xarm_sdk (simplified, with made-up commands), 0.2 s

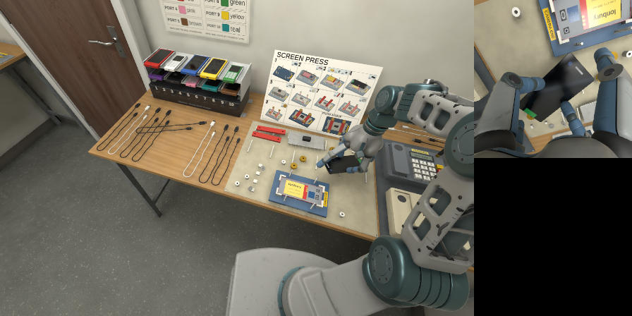R 492 -150 95, -2 7 -100, 95 30 1, 47, tips 0 -32 157, 98 0 155, 0 34 158, -99 0 155. Base. Camera 13 173 691, 59 8 -80, 13 -99 0
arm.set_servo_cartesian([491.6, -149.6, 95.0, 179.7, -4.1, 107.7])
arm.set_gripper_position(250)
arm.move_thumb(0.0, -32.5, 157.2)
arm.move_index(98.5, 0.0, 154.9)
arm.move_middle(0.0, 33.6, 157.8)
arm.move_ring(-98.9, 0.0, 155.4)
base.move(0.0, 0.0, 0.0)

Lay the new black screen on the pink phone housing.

arm.set_servo_cartesian([474.9, -124.0, 109.7, 180.0, -3.1, 134.4])
arm.set_gripper_position(171)
arm.move_thumb(0.0, -20.3, 152.5)
arm.move_index(96.7, 0.0, 155.6)
arm.move_middle(0.0, 15.2, 150.6)
arm.move_ring(-96.9, 0.0, 156.4)
